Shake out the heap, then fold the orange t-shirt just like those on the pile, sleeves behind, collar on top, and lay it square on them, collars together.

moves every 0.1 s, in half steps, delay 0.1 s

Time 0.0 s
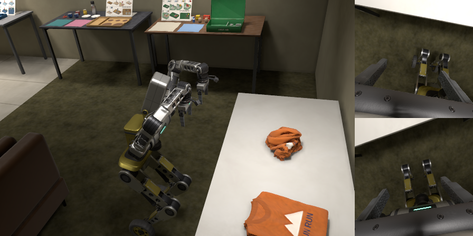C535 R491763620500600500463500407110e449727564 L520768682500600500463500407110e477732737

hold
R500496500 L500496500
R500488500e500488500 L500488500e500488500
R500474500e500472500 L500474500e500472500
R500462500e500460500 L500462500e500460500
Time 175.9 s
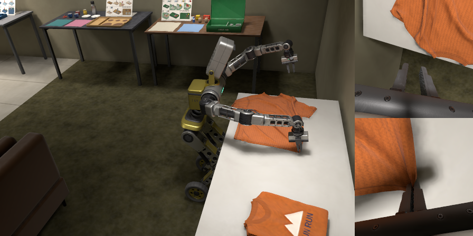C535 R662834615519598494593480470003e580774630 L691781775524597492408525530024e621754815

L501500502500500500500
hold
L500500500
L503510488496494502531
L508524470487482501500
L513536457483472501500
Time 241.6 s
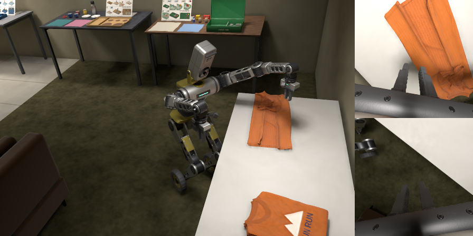C535 R503773583500600501548500412022e465742642 L650773665500600500452500588022e618745722

B500500463
R503500501498500501500 L503500501 B500500474
B500500485
L503500503 B502500494
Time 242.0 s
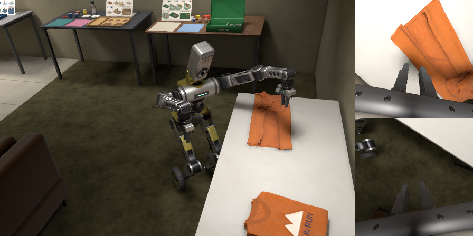C535 R488773585500600500539500408022e456742646 L641773651500600500461500592022e615745712

R502500499 L502500504 B507500499
B511500501
B510500501
R500500500
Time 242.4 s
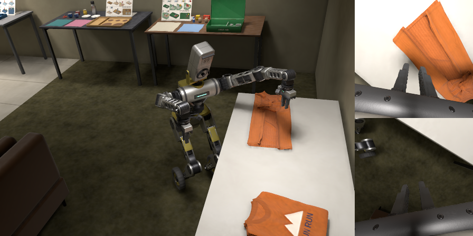C535 R489773582500600500539500408022e458742642 L642773648500600500461500592022e617745710

hold
B501500499
B503500499
B504500500
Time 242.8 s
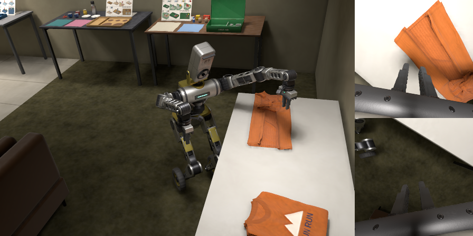C535 R489773581500600500539500408022e458742642 L643773647500600500461500592022e618745709

B504500500
B505500500
B506500500
B507500500
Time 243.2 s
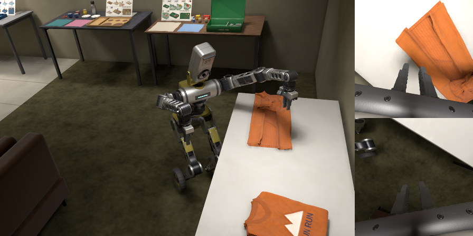C535 R489773579500600500539500408022e459742640 L643773645500600500461500592022e618745707

B508500500
B509500500
B509500500
B509500500
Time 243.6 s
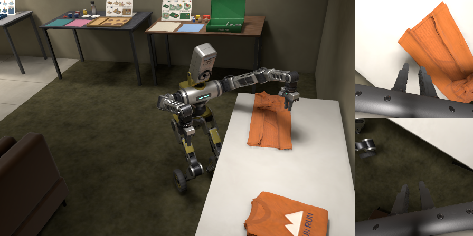C535 R491773576500600500539500408022e461742636 L645773642500600500461500592022e620745703

L500500500 B510500500
B510500500
B511500500
B511500500
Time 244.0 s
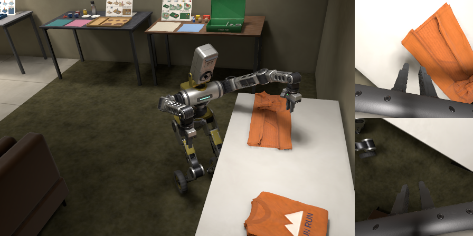C535 R493773572500600500539500408022e462742632 L646773638500600500461500592022e622745699

B511500500
B510500500
B510500500
B511500500
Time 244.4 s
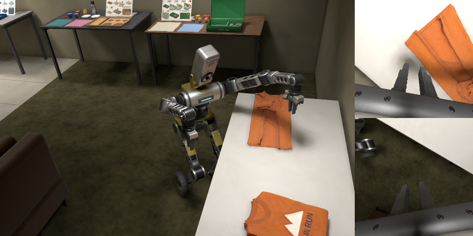C535 R494773568500600500539500408022e464742628 L648773634500600500461500592022e623745695

B511500500
B510500500
B509500500
B509500500
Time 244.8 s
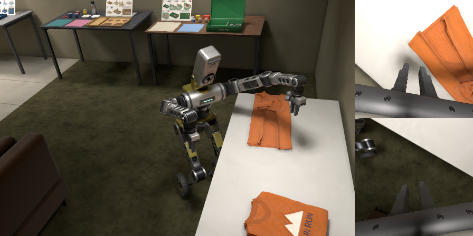C535 R496773563500600500539500408022e466742624 L650773629500600500461500592022e625745691

B509500500
B508500500
B508500500
B507500500
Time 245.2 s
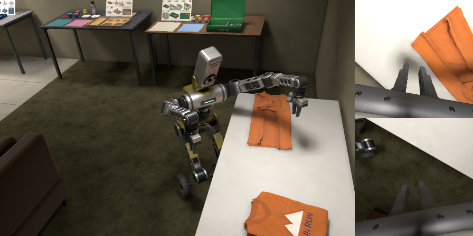C535 R498773560500600500539500408022e467742621 L651773626500600500461500592022e626745688

B506500500
B505500500
B504500500
B503500500
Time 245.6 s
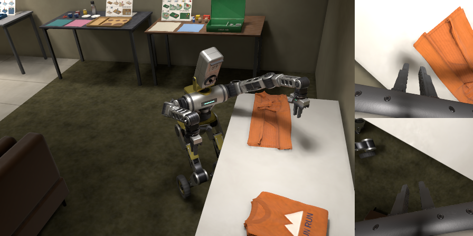C535 R499773558500600500539500408022e468742618 L652773624500600500461500592022e627745685

B502500500
B502500500
hold
hold
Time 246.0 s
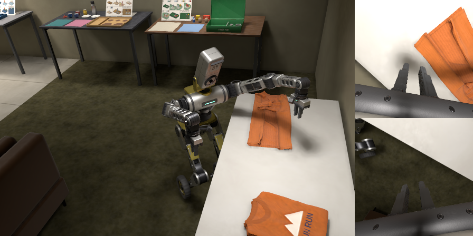C535 R499773557500600500539500408022e468742618 L653773623500600500461500592022e628745685

hold
hold
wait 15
B492500500
B483500500
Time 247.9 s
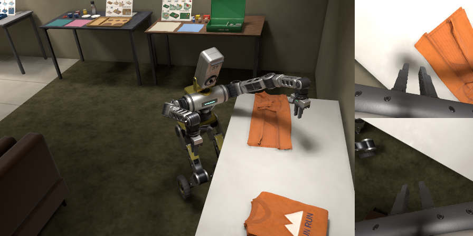C535 R499774557500600500539500408022e468742619 L653774623500600500461500592022e627745686

B479500500
B486500500
B496500505
B501500515
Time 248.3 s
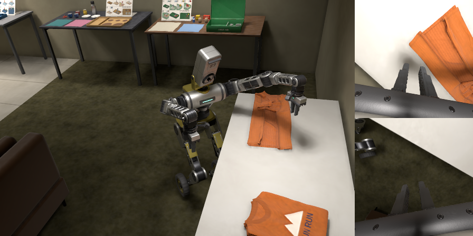C535 R497773563500600500539500408022e466742624 L650773630500600500461500592022e625745692

B502500528
R503498501 L502500504 B501500540
B500500550
R503500501 L503500501 B499500559
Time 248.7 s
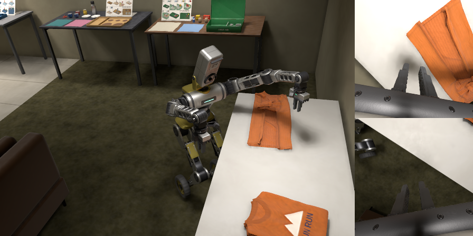C535 R515773561500600500549500413022e478742619 L660773645500600500451500587022e628745704

B500500567
R503500501 L501500502 B500500573
L501502502 B500500576
B500500576
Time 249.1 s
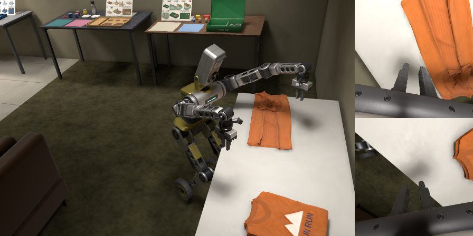C535 R550773565500600500567500425022e501742613 L673774678500600500433500574022e629745728

B500500575
B500500572
B500500567
B500500559
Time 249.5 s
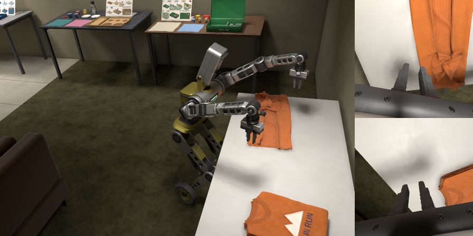C535 R583773576500600500581500442022e525742612 L679773713500600500419500558022e625745753

B500500550
R497500499 L499498498 B500500540
B500500528
L498500496 B500500515
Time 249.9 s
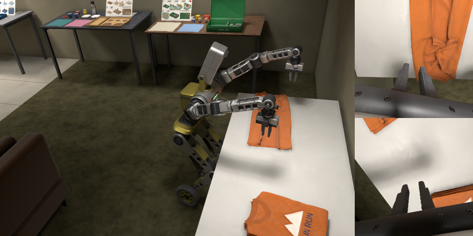C535 R600773585500600500588500452022e538742614 L678773734500600500412500548022e620745766

R497500497 L500500496
hold
R499500498
hold
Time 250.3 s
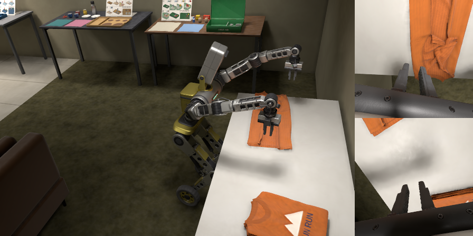C535 R601773586500600500588500453022e538742614 L678773734500600500412500547022e620745766

hold
hold
R517510512501510497533 L477506482499486498533
R533522525499520494500 L451514465497470499500
R542526529499522494500 L440518459497466497500
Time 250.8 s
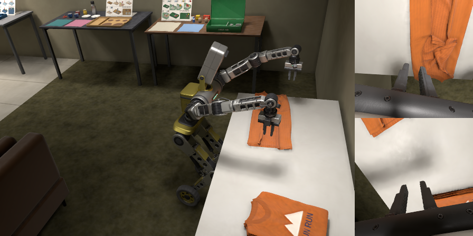C535 R603775587501600500586499449054e539743614 L675774731501600500409501541049e619745772

R540526526501522493500 L440516459497466497500
R541528528501524493500 L440516459497464499500e490492526
R539526528501524493500 L440516459497464499500
R539524528499522494500 L441518461497466499500
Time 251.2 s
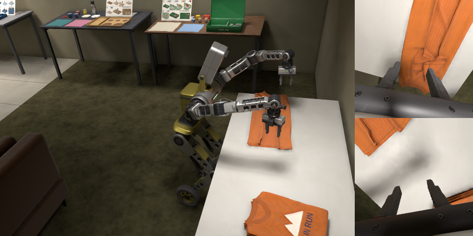C535 R612781594506600499575495434055e542745615 L662778723503600498401503515055e617744778

R541526528499522494500 L442516460497466499500
R541526528500522491500e515502509 L442516458497464499500
R538526527500522491500e513500509 L442516458495464498500
R538524527501524493500 L442516460497464497500
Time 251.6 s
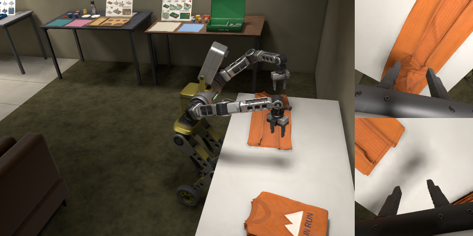C535 R621786599511599498563491423055e546746617 L649782714505600497401505489055e616742779

R541526528501524493500 L442516460497466499500e492482488
R541526528501522493500 L442518458497466499500e491480484
R538526527499522494500 L441518461497464499500e492482482
R539526528499522494500 L441516461497464499500e492484477
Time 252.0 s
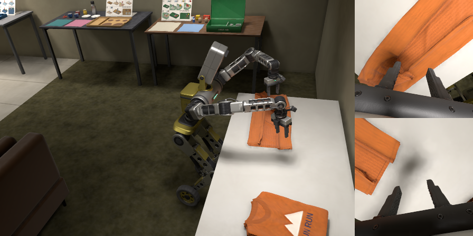C535 R629792605516599496548489413055e551748620 L637785705508600497407506464055e615739776

R538524527501522493500 L443518458497466497500e491482471
R530526522503524492500 L448526444495470498500e494484457
R518528520504526494500 L453534431496472500500e497488440
R514528520504526494500 L455538426496474500500e496492429
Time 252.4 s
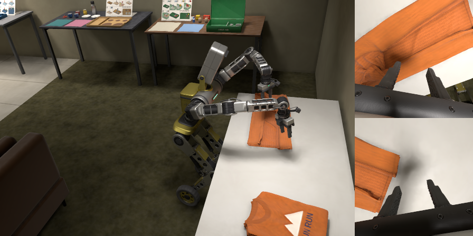C535 R636797611520598494531488406055e554750623 L625790694510599496419506442055e613735766

R515526519504524494500 L455538426495474498500e492494429
R515526519506524495500 L455538426495474498500e489496426
R514528520506526495500 L456538423495474498500e485500423
R514528520506526493500 L455536424495474498500e481502423
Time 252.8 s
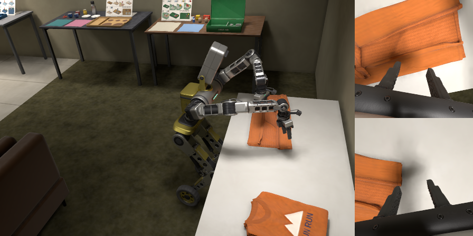C535 R640803615522597494512491401055e555751623 L615799678512599496432505427055e611734749

R514528520504524494500 L455536426494474501500e478506422
R515528519505524496500 L455538426494474501500e473510422
R516528521506526495500 L457538425495474498500e468514420
R514528520506526493500e508516499 L455538426495474498500e465518422
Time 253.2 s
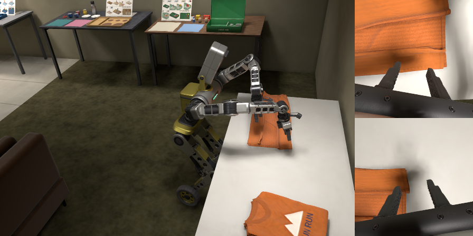C535 R643810620525597493492494400055e557752625 L605807662514599495447503415055e605736732

R514526520504526494500 L455536426495474498500
R515528519505526496500 L455536426495474498500
R513526518505524496500 L458534431495476498500
R507516510503514497500 L474522457497486499500
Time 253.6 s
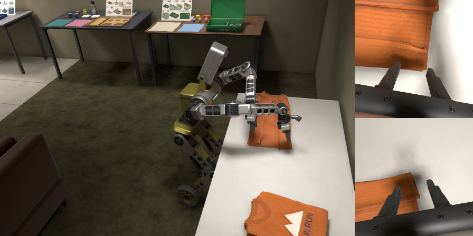C535 R646816624527596491473499404055e559755626 L596815646516599495465501406055e596743715

hold
hold
L501500502497500499500
R500500500 L500500500
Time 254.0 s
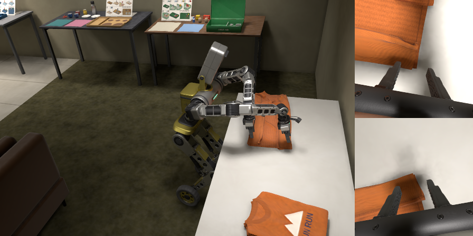C535 R646817625528596491469500405055e559756626 L594817642517598495469500405055e595744714

L500500500500500500500
hold
L500500500
R500504500 L500504500
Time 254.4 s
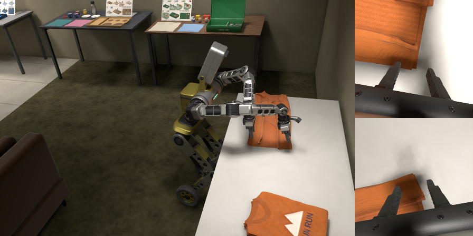C535 R646817625528596491469500405055e559756626 L594817642517598494469500405055e595744714

R497524503501500502500 L504524500501500502500
R497546508502500504500 L508546499502500504500e519534494
R495558509502500505500 L509558496502500504500e520542491
R495558509 L507556497e520544491
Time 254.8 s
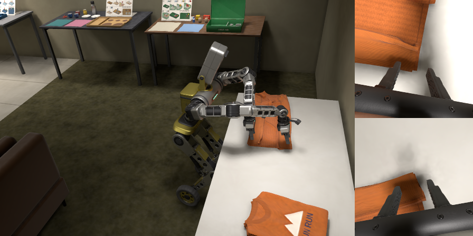C535 R646823626526596492469500405055e561759626 L595823642515599495469500405055e598750712

R496548506501500502500 L504550498501500502500e519544494
R499542503e506532493 L502542499
R500538500 L500538500
R499534498 L498536501
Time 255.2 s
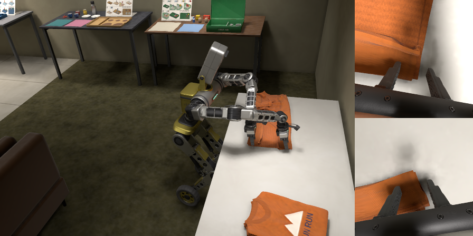C535 R645834627524597492469500405055e562765625 L595834641514599496469500405055e600757711

R500520500 L500522500e505518498
R500508500 L500508500e507512501
hold
hold
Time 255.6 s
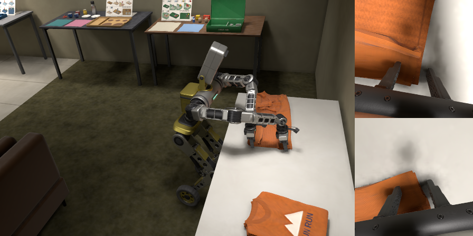C535 R645837627525596492469500405055e562766624 L595837641514599496469500405055e601759710

hold
R500506500499500503460 L500508500498500501460
R500506500499500503460 L500508500498500501460
R500506500500500500460 L500508500498500501460
R498506496500500500490 L499508498500500500490
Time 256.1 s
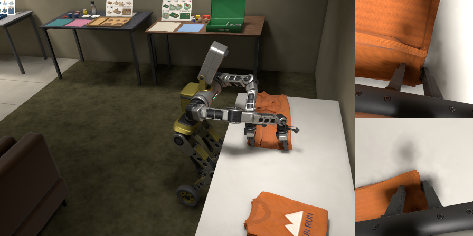C535 R646837627525597492469500405013e562766625 L596837642515599495470500405011e601759711

R498506496499500503493 L498508501500500500494
R498508496499500503494 L498508501501502502495
R499508498500500500495
L500508500500500500500
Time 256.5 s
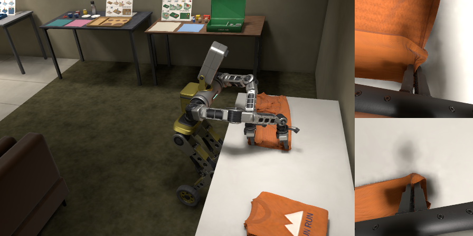C535 R645837627525597492469500405004e562766624 L595837641514599495469500405005e601759711

hold
L500508500501500502490
hold
L499508503
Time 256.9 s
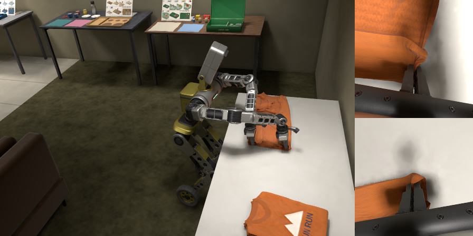C535 R645837627525596493469501405003e562766624 L595837641514599495469500405004e602759711

hold
hold
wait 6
R501492508498500501500 L503494512499500498500
R506478519497500499500 L506478524499500494500
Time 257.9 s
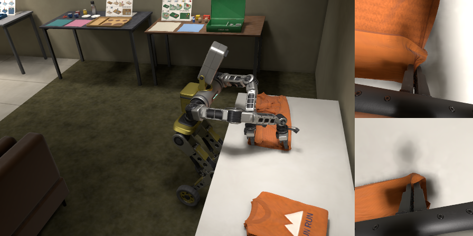C535 R645836628525596492469500405003e562766625 L595836642515599495469500405004e602758712

R510468526498500495500 L511466528497500493500
R509462529499500494500 L508462527498500495500
R510464531501500493500 L509464529500500496500
R510466533500502491500 L510466531504500494500
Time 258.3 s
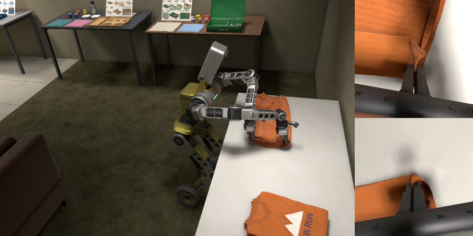C535 R647829634529595491469501405003e562761626 L597829648519598494469500405004e604751718

R510468533502500490500 L510468533504500494500e500466524
R510468531502500490500e495474509 L510468533502500495500e498466525
R510468531502500490500 L510466531502500495500
R508468532500500491500 L509468529505500496500
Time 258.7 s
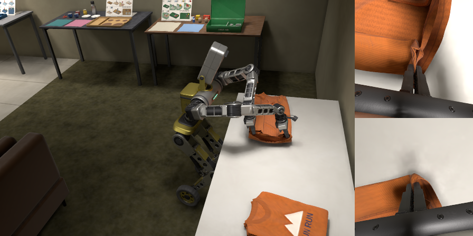C535 R650822641536593492469504405003e561756628 L600822655524597496469503405004e605744723

R505480520 L506482519
R502494505501500497500
R502502499 L500500500
hold
